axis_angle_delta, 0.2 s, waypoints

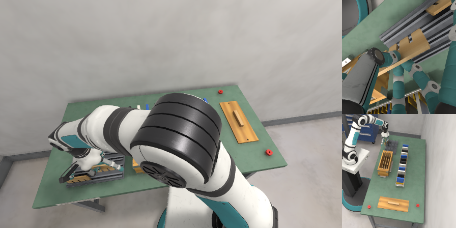R 207 532 175, 0 0 -100, 96 28 0, 3, tips 0 -10 146, 98 -32 140, 6 7 147, -6 7 147, -98 -32 141. Base. Camera 15 199 826, 61 7 -79, 12 -99 0

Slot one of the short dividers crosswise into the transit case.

position: 0.7 -1.3 4.5; rotation: -0.02 0.00 1.00 3.5; gripper: 0.0; thumb: 0.0 1.4 -0.8; index: -0.7 0.2 0.4; middle: -0.9 -1.1 -0.9; ring: 0.9 -1.2 -0.9; little: 0.6 0.2 0.3
base: 0.0 0.0 0.0
